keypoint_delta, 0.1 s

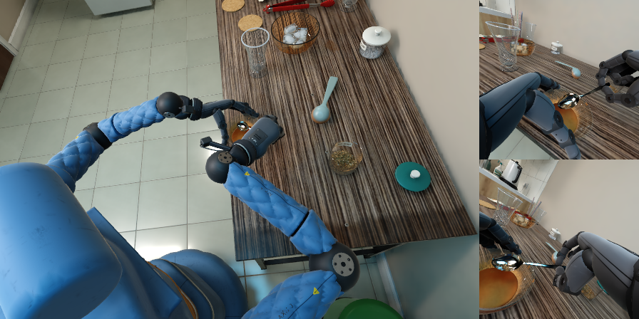R 5 646 398, 28 87 40, 66 -48 58, 0, tips 17 35 107, 24 51 109, 6 44 65, -13 42 58. L -83 692 453, 59 64 -49, -64 1 -77, 96, tips 18 29 111, 29 -107 123, 6 -105 125, -17 -101 121. Camera 741, -11 89 44, 99 13 0

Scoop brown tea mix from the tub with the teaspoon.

R488501495525485515521481515t502504498i500498499m500500500r500500500 L500503500500500499500500499t499495503i500506502m500500500r500499500
